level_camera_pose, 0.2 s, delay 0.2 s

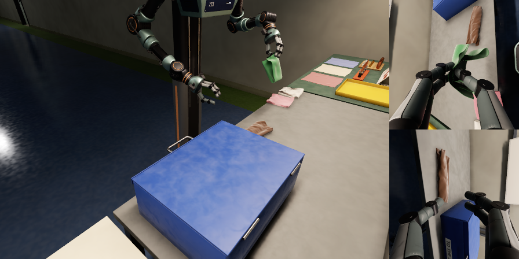R 99 465 1022, 80 45 -40, 34 -88 -32, 40, tips 0 -29 146, 12 28 147, -12 28 147. L 432 314 1239, 9 67 -73, -56 65 52, 0, tips 0 8 147, 12 -6 148, -12 -7 148. Base. Camera 1458, 0 54 84, 100 0 0
R525616505580545460534412468040t500500500i500500500m500500500 L608578560509567427444565552000t500500500i500500500m500500500 B500500500

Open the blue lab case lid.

R524616505580545460534412468040 L608578559509568427444564552000t500481491i500515493m500514494 B514382500
